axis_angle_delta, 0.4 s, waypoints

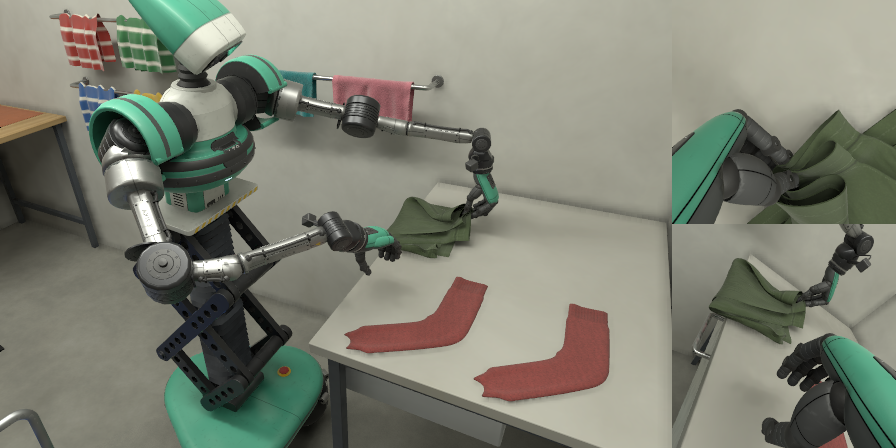R 470 35 292, 7 25 -97, 23 94 26, 45, tips 15 17 124, 21 77 125, 4 77 125, -13 77 122, -28 79 109. L 593 417 258, -51 0 -86, -86 -1 51, 0, tips 16 -40 125, 23 -54 127, 1 -51 125, -13 -47 122, -28 -49 109. Base. Camera 876 -881 976, -42 76 -50, 88 47 -4

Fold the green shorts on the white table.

right position: 0.0 0.0 0.0; gripper: 4.5; thumb: 0.0 0.0 0.0; index: 0.0 0.0 0.0; middle: 0.0 0.0 0.0; ring: 0.0 0.0 0.0; little: 0.0 0.0 0.0
left position: 0.1 0.0 -0.2; rotation: 0.37 -0.93 -0.01 0.6; thumb: 0.6 -4.4 -2.7; index: -0.5 3.0 -1.5; middle: 0.4 1.1 -0.6; ring: 0.0 0.0 0.0; little: 0.0 -0.1 0.0
base: 0.0 0.0 0.0
